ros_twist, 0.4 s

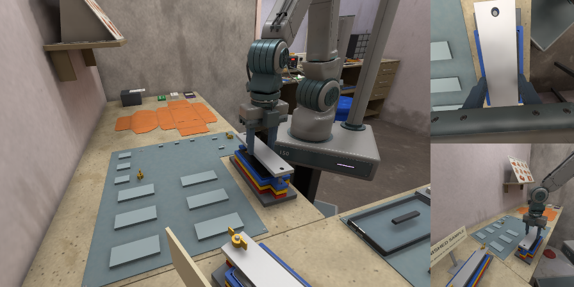R 400 -95 96, 0 0 -100, -72 69 0, 50. Base. Camera 879 37 371, -77 -43 -47, -47 88 -4

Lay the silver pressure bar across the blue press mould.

twist: {linear: {x: 0.000, y: 0.000, z: -0.049}, angular: {x: 0.00, y: 0.00, z: 0.00}}
gripper: {position: 0.030}
cmd_vel: {linear: {x: 0.000, y: 0.000}, angular: {z: 0.000}}
